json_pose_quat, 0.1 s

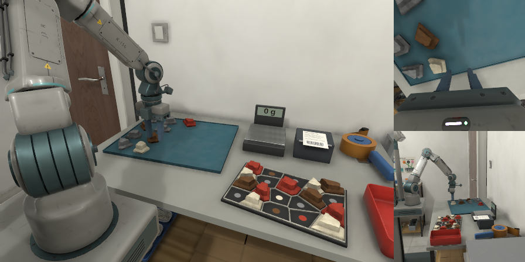R 458 46 86, -1 0 -100, -14 -99 0, 38. Base. Camera -179 -363 455, 84 33 -43, 36 -93 -1
{"arm": {"position": [0.458, 0.046, 0.086], "rotation": [0.001, 0.998, -0.070, -0.004], "gripper": 0.038}, "base": [0.000, 0.000, 0.000]}

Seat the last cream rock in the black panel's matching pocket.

{"arm": {"position": [0.469, 0.103, 0.072], "rotation": [0.002, 1.000, 0.013, -0.004]}}
